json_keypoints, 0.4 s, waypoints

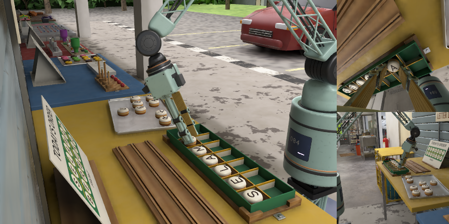R 711 29 60, -31 30 -90, -70 -72 0, 48. Camera 1198 912 532, -39 -85 -36, -91 42 -1
{"arm": {"points": [748.0, -7.0, 168.7, 734.7, 52.9, 60.2, 687.7, 4.3, 60.2]}}

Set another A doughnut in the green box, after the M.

{"arm": {"points": [747.3, -6.8, 160.3, 734.4, 52.8, 51.6, 687.7, 4.5, 51.4]}}
